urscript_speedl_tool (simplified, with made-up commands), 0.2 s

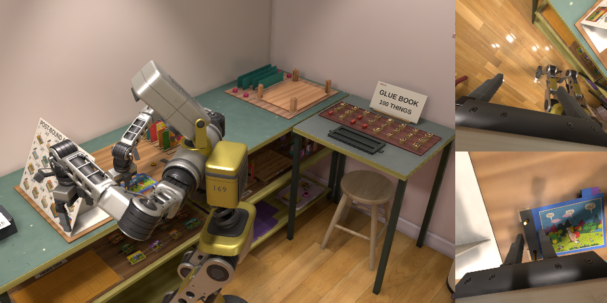R -448 1144 1519, -15 98 15, 71 0 70, 30. L -439 856 1018, 0 100 0, 26 0 96, 110. Base. Camera 1185, -1 54 84, 100 1 0

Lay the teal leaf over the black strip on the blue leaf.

right: speedl(in_tool([0.008, 0.000, -0.038, 0.00, 0.00, 0.00]), a=5)
right: rq_move(168)
left: speedl(in_tool([0.000, 0.000, 0.000, 0.00, 0.00, 0.00]), a=5)
left: rq_move(0)
set_base([0.000, 0.000, 0.00])
